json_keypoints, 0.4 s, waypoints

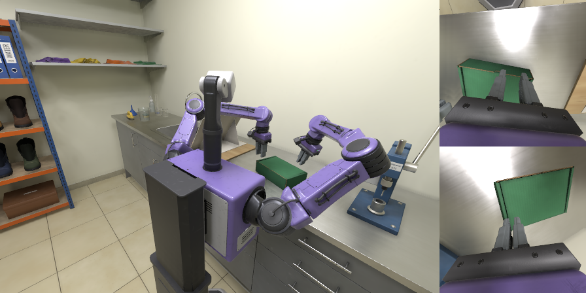R 545 -127 153, 10 29 -95, 29 91 30, 9. L 477 63 157, 5 -1 -100, 30 95 0, 30. Base. Camera -376 -427 579, 68 63 -37, 68 -73 2
{"right": {"points": [533.3, -161.1, 267.5, 541.0, -140.0, 148.8, 549.4, -113.6, 157.6]}, "left": {"points": [470.2, 64.8, 276.4, 484.2, 86.8, 156.7, 469.1, 39.4, 156.5]}, "base": [0.0, 0.0, 0.000]}

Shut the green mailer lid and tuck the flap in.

{"right": {"points": [592.9, -141.3, 240.3, 614.6, -140.5, 121.7, 617.1, -117.5, 124.6]}, "left": {"points": [471.4, 98.1, 223.4, 499.5, 108.0, 106.7, 498.6, 87.4, 106.5]}, "base": [0.0, 0.0, 0.001]}
